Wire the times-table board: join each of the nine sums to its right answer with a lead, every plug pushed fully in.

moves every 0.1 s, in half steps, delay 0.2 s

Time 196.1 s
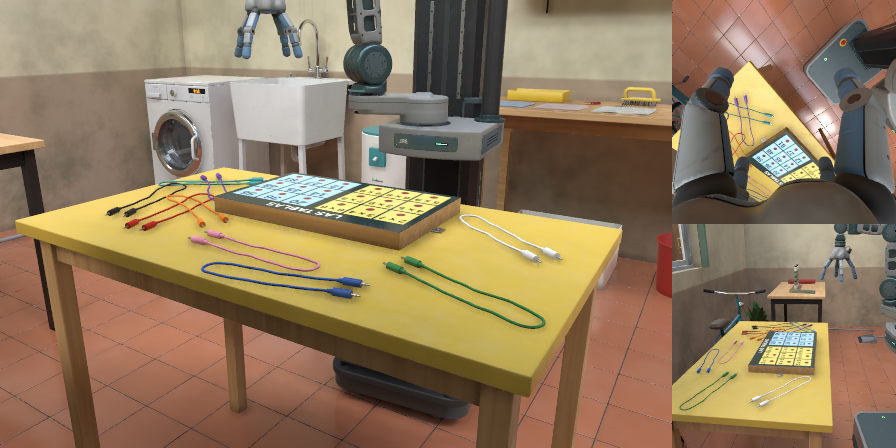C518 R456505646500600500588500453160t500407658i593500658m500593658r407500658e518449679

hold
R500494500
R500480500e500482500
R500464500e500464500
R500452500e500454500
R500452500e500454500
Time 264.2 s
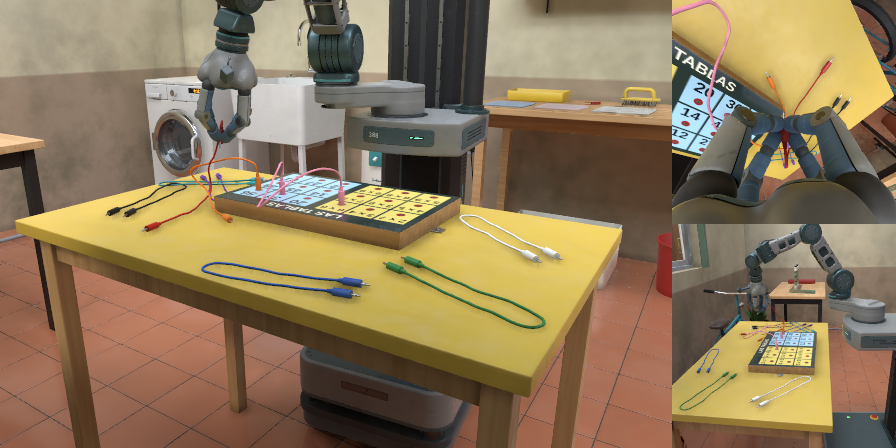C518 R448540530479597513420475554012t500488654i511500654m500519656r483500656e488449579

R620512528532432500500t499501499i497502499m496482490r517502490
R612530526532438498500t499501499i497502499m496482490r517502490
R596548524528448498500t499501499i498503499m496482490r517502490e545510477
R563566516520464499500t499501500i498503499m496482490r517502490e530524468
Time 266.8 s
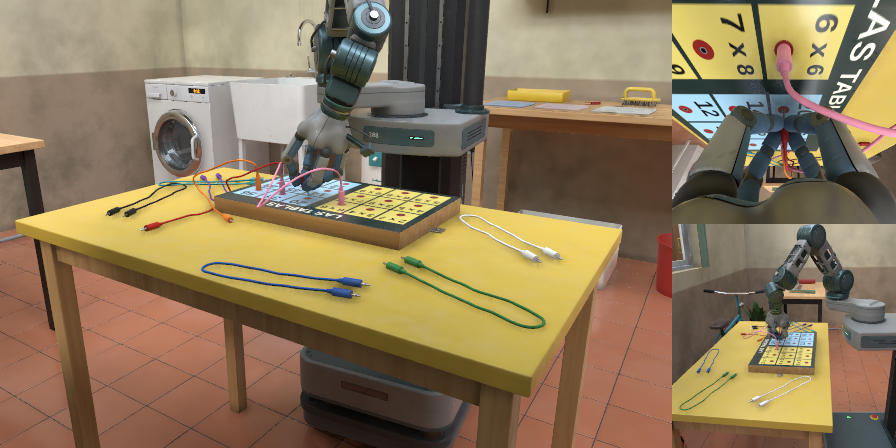C518 R485567539464590524408469476013t500487654i512500654m500519656r484500656e510453567

R494508504t499500499i500504500m495481489r518504489
R496506504t499500500i500504501m495481490r518504490
R498506502t499500500i500504500m495481489r518504489
R502506500500500498500t499500500i500504500m495481489r518504489
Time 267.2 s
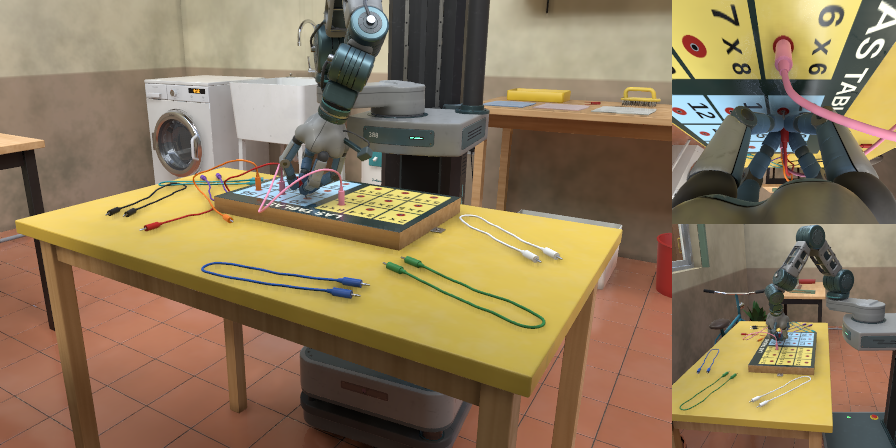C518 R484569539464590524408469476012t500487654i512500654m500519656r484500656e509454567

R504502498495500490500t499500500i500504500m495481489r518504489
R506498496489500481500t499500501i500504501m495481490r518504490
R506496496482500473500t500505497i491500495m500484492r515500492
R508494493480500469500
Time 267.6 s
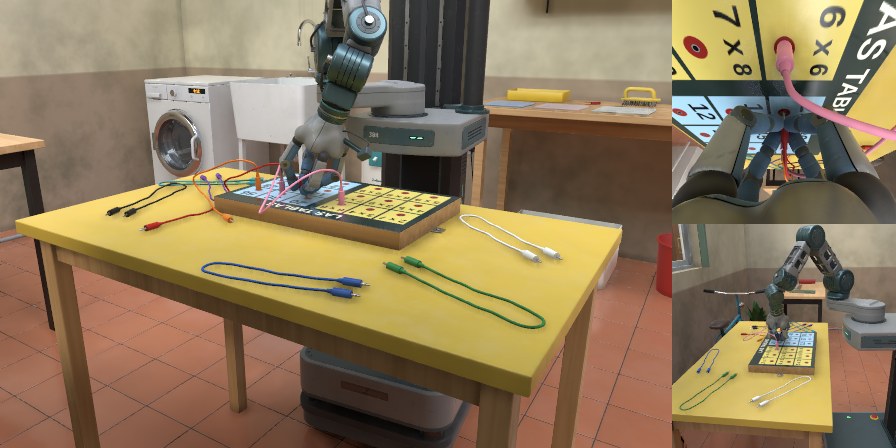C518 R484569539468592522407473477013t500487654i513500654m500519656r484500656e506452570

R508496493485500479500t500505497i491500495r516500492
hold
Rt500503499
hold
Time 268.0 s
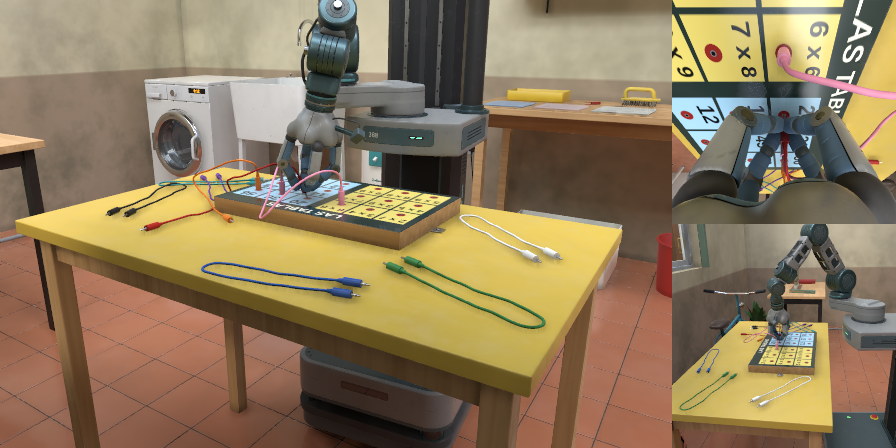C518 R485568539482598512403485480010t500489653i510500652m500519656r484500656e500449577

hold
hold
R506502496491500487500
R508500493484500475500
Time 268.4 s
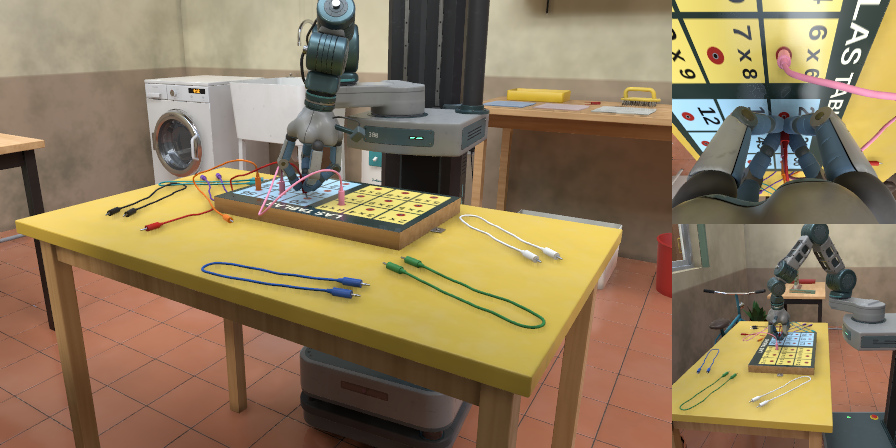C518 R485568538483598511403485480010t500489653i509500652m500519656r484500656e500449577

R506500496484500475500
R506500496487500481500
R506504498
R502506498
